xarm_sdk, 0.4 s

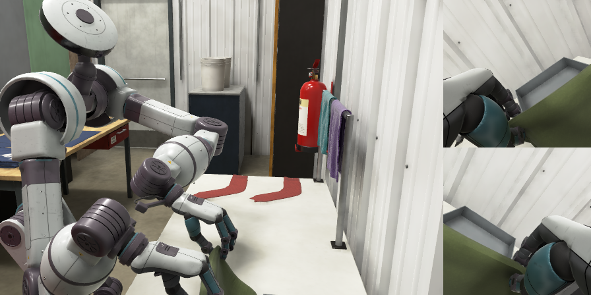R 601 -605 993, 31 -2 -95, 95 0 31, 3, tips 22 51 151, 30 74 154, 6 73 154. L 601 -369 985, 30 -2 -95, -95 6 -30, 4, tips 23 -50 151, 30 -74 154, 6 -74 153. Base. Camera 727 -1261 1502, -12 96 -26, 99 13 0
right.set_servo_cartesian([600.6, -605.2, 993.0, 161.7, 0.8, 89.5])
right.set_gripper_position(19)
right.move_thumb(22.1, 50.6, 151.0)
right.move_index(29.8, 74.4, 154.3)
right.move_middle(6.3, 72.8, 154.3)
left.set_servo_cartesian([601.0, -369.3, 985.1, -162.5, 0.1, -93.8])
left.set_gripper_position(27)
left.move_thumb(22.5, -49.9, 150.5)
left.move_index(29.9, -74.2, 153.8)
left.move_middle(5.7, -73.9, 153.4)
base.move(0.0, 0.0, 0.0)

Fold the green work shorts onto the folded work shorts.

right.set_servo_cartesian([559.9, -605.6, 964.6, 160.8, 0.7, 89.9])
right.set_gripper_position(0)
right.move_thumb(25.3, 76.6, 139.4)
right.move_index(28.8, 52.4, 145.3)
right.move_middle(6.4, 63.2, 149.7)
left.set_servo_cartesian([559.4, -369.3, 955.8, -161.4, 0.5, -94.8])
left.set_gripper_position(0)
left.move_thumb(25.7, -73.8, 140.1)
left.move_index(29.4, -54.6, 146.1)
left.move_middle(6.6, -65.9, 150.0)
base.move(0.1, 0.0, 0.0)
